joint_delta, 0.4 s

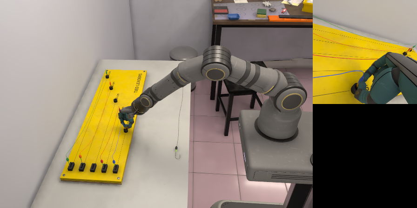R joints -8 57 -22 85 30 4 20, 637 -88 48, 17 19 -97, 74 -67 0, 0, tips 15 30 91, 16 44 92, 6 38 52. Torso joints 590. Base. Camera 376 853 935, 10 -77 -63, -99 -10 -4

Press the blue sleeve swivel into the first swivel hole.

R503513505493501494501501t501508495i502492495m500500500 B500500500
